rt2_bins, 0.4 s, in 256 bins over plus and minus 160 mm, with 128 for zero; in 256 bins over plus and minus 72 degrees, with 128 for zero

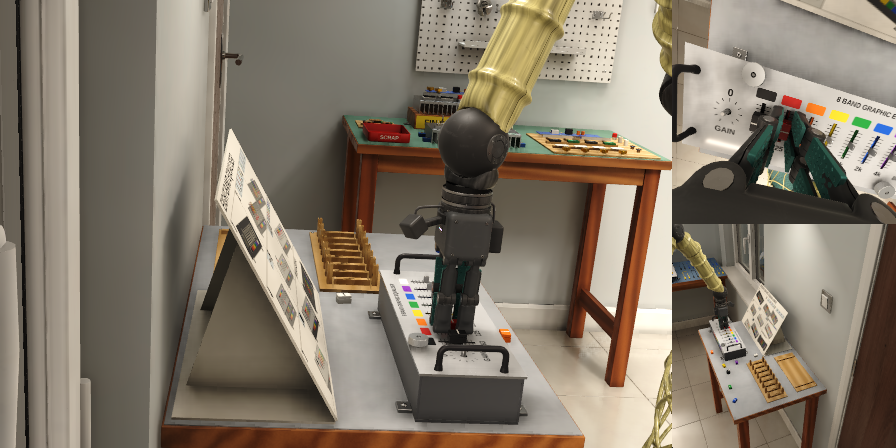R 696 -378 80, 1 0 -100, -81 -59 -1, 13. Camera 1751 53 517, -83 -48 -28, -52 85 7

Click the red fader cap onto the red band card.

0 129 129 122 128 128 128 254
